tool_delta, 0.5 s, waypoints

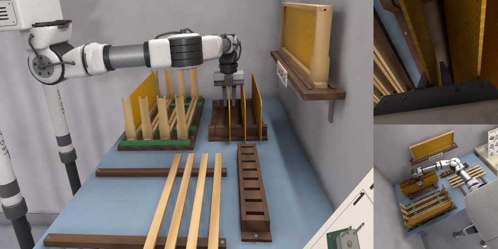R 137 377 1160, 0 100 0, 99 0 -13, 21. Base. Camera 458, -3 36 93, 100 7 0

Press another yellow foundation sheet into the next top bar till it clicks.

R500500501500500500479 B500500500
